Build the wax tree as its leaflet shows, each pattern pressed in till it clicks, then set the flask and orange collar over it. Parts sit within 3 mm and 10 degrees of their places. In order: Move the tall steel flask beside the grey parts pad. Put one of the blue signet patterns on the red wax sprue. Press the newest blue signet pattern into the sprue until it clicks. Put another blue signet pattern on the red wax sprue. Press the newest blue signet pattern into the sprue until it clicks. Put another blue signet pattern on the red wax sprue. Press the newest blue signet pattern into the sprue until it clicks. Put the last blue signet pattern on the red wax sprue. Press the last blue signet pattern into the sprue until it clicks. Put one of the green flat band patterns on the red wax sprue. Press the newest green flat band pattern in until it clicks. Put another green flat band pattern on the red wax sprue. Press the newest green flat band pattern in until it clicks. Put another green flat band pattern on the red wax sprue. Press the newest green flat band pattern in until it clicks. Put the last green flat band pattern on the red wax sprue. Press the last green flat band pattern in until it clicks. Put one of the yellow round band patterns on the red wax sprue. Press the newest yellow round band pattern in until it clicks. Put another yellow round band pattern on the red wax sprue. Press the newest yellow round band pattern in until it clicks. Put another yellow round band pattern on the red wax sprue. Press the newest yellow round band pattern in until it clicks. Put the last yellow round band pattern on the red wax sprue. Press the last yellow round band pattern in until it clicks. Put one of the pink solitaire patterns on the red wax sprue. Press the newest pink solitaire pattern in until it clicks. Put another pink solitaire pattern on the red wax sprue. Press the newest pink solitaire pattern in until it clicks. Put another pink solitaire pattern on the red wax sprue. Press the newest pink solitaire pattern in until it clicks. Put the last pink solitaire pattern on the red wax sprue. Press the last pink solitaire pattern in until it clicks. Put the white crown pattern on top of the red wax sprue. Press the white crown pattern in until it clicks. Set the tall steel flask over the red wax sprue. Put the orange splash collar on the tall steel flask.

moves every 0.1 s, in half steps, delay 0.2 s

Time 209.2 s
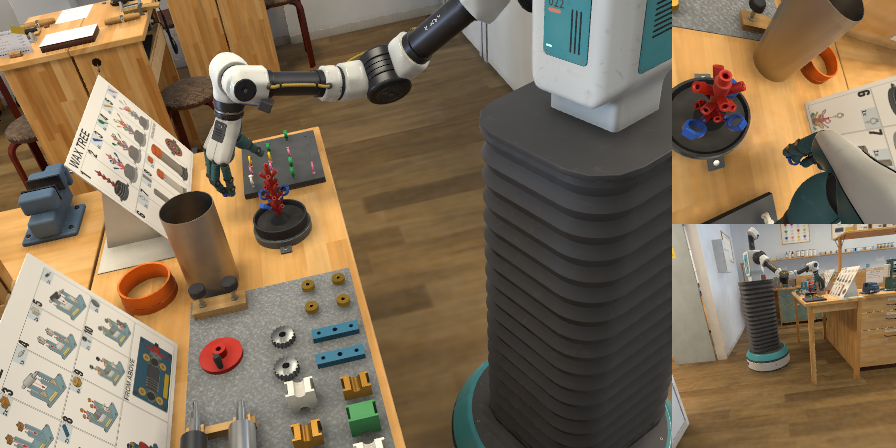C537 R419679534514592535436536432095t516492624i521601626m504602625r487602622l472601604e503642551

R499506481
hold
hold
R503496499
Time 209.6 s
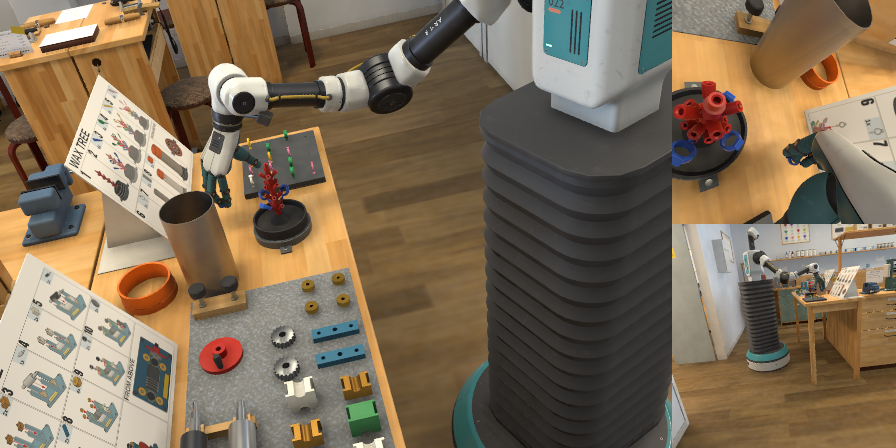C537 R418682530512593535435534432095t516492624i521601626m504602625r487602622l472601604e502644545

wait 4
R504494498
hold
hold
hold
R504512500
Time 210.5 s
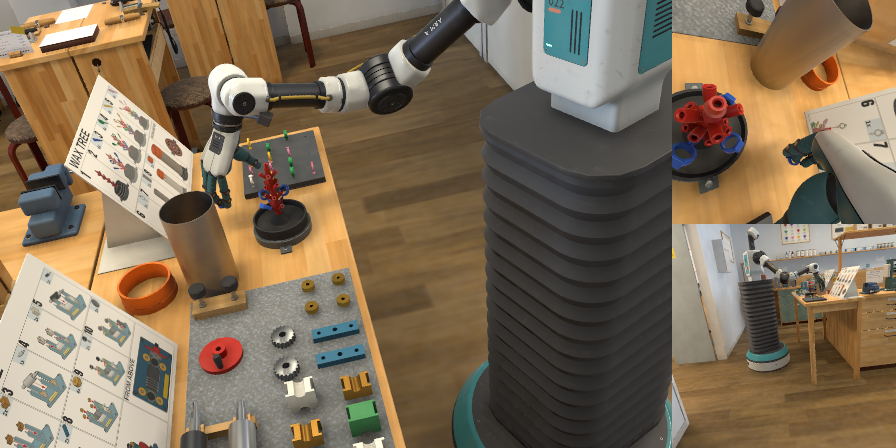C537 R418682530512593535435534432095t516492624i521601626m504602625r487602622l472601604e502644545

R504526500
R503536499
R501536498
R503532499
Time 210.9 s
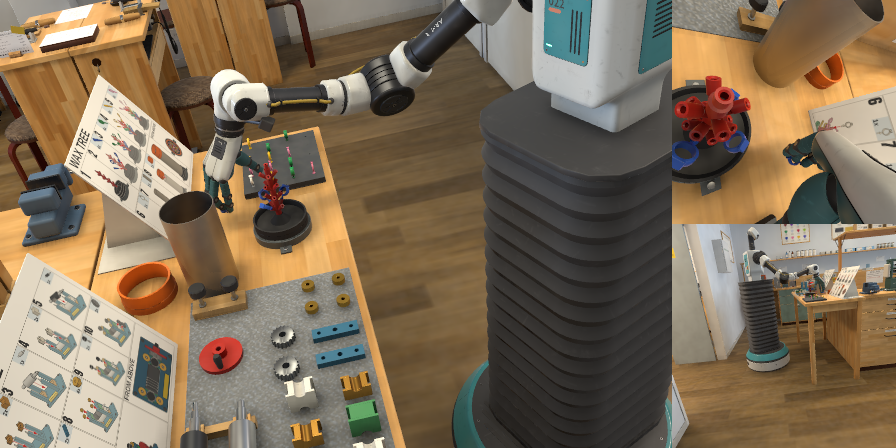C537 R418686530512593535435534432095t516492624i521601626m504602625r487602622l472601604e503645544

R504524500
R503514499
R503506499
R503500499
